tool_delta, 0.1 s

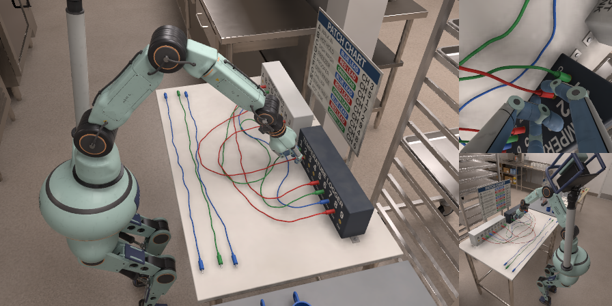R 222 983 1023, 42 90 10, 88 -43 23, 27, tips 0 28 102, 16 9 147, -16 9 147. Base. Camera 1037, 0 68 73, 100 0 0

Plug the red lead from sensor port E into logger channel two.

R500500500500500500488t500500499i493496501m509495500 B500500500
